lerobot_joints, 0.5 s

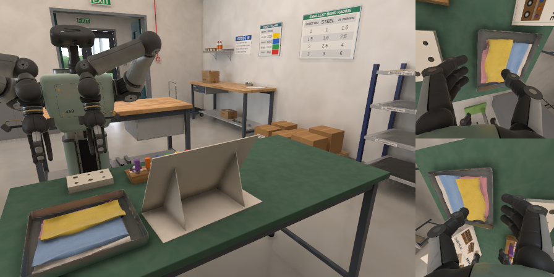R joints 132 39 -113 129 -72 9 -4, 485 -164 213, 31 2 -95, -95 -3 -31, 61, tips 0 -40 145, 23 39 147, 0 39 147, -23 39 147. L joints 131 13 -111 118 -66 13 15, 479 23 209, 31 1 -95, 95 3 31, 63, tips 0 41 145, 23 -39 147, 0 -39 147, -23 -39 147. Torso joints 685. Base. Camera 1482 -54 537, -84 46 -30, 48 88 0
{"right_j1.pos": 131.5, "right_j2.pos": 39.2, "right_j3.pos": -113.3, "right_j4.pos": 128.8, "right_j5.pos": -71.6, "right_j6.pos": 8.8, "right_j7.pos": -4.5, "right_grip.pos": 48, "right_thumb_x.pos": 0.0, "right_thumb_y.pos": -40.1, "right_thumb_z.pos": 144.9, "right_index_x.pos": 23.0, "right_index_y.pos": 38.6, "right_index_z.pos": 146.6, "right_middle_x.pos": 0.0, "right_middle_y.pos": 38.7, "right_middle_z.pos": 146.8, "right_ring_x.pos": -23.0, "right_ring_y.pos": 38.6, "right_ring_z.pos": 146.7, "left_j1.pos": 131.4, "left_j2.pos": 13.3, "left_j3.pos": -110.9, "left_j4.pos": 118.4, "left_j5.pos": -66.5, "left_j6.pos": 12.9, "left_j7.pos": 15.0, "left_grip.pos": 50, "left_thumb_x.pos": 0.0, "left_thumb_y.pos": 40.9, "left_thumb_z.pos": 144.9, "left_index_x.pos": 23.0, "left_index_y.pos": -39.3, "left_index_z.pos": 146.7, "left_middle_x.pos": 0.0, "left_middle_y.pos": -39.3, "left_middle_z.pos": 146.8, "left_ring_x.pos": -23.0, "left_ring_y.pos": -39.2, "left_ring_z.pos": 146.6, "t1.pos": 685.0, "forward.pos": 0.0, "left.pos": 0.0, "turn_left.pos": 0.0}

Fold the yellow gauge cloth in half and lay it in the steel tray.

{"right_j1.pos": 133.5, "right_j2.pos": 39.6, "right_j3.pos": -112.9, "right_j4.pos": 129.5, "right_j5.pos": -72.0, "right_j6.pos": 10.8, "right_j7.pos": -4.1, "right_grip.pos": 65, "right_thumb_x.pos": 0.0, "right_thumb_y.pos": -52.1, "right_thumb_z.pos": 145.0, "right_index_x.pos": 23.0, "right_index_y.pos": 50.3, "right_index_z.pos": 146.6, "right_middle_x.pos": 0.0, "right_middle_y.pos": 50.5, "right_middle_z.pos": 146.8, "right_ring_x.pos": -23.0, "right_ring_y.pos": 50.3, "right_ring_z.pos": 146.8, "left_j1.pos": 132.6, "left_j2.pos": 13.8, "left_j3.pos": -109.9, "left_j4.pos": 118.7, "left_j5.pos": -67.1, "left_j6.pos": 14.5, "left_j7.pos": 15.1, "left_grip.pos": 67, "left_thumb_x.pos": 0.0, "left_thumb_y.pos": 52.9, "left_thumb_z.pos": 144.9, "left_index_x.pos": 23.0, "left_index_y.pos": -51.4, "left_index_z.pos": 146.7, "left_middle_x.pos": 0.0, "left_middle_y.pos": -51.3, "left_middle_z.pos": 146.8, "left_ring_x.pos": -23.0, "left_ring_y.pos": -51.4, "left_ring_z.pos": 146.6, "t1.pos": 684.8, "forward.pos": 0.0, "left.pos": 0.0, "turn_left.pos": 0.0}
